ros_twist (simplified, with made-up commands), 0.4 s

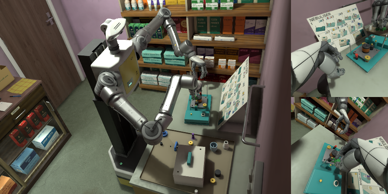R 525 28 155, -1 1 -100, 10 100 1, 7, tips 17 39 134, 26 63 135, 7 63 135, -11 47 60. L 487 293 108, 3 -37 -93, -98 18 -10, 32, tips 15 -27 134, 26 -75 135, 7 -75 135, -11 -44 71. Base. Camera 832 -1061 1168, -39 65 -65, 91 37 -18

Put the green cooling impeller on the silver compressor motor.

right_twist: {linear: {x: 0.008, y: 0.168, z: -0.035}, angular: {x: 0.01, y: 0.01, z: 0.05}}
right_gripper: {position: 0.000}
right_thumb: {thumb_x: 0.000, thumb_y: 0.006, thumb_z: -0.001}
right_index: {index_x: -0.001, index_y: -0.003, index_z: -0.001}
right_middle: {middle_x: -0.002, middle_y: -0.002, middle_z: 0.000}
right_ring: {ring_x: 0.000, ring_y: 0.000, ring_z: 0.000}
left_twist: {linear: {x: 0.000, y: 0.000, z: 0.000}, angular: {x: 0.00, y: 0.00, z: 0.00}}
left_gripper: {position: 0.032}
left_thumb: {thumb_x: 0.000, thumb_y: 0.000, thumb_z: 0.000}
left_index: {index_x: 0.000, index_y: 0.000, index_z: 0.000}
left_middle: {middle_x: 0.000, middle_y: 0.000, middle_z: 0.000}
left_ring: {ring_x: 0.000, ring_y: 0.000, ring_z: 0.000}
cmd_vel: {linear: {x: 0.000, y: 0.000}, angular: {z: 0.000}}
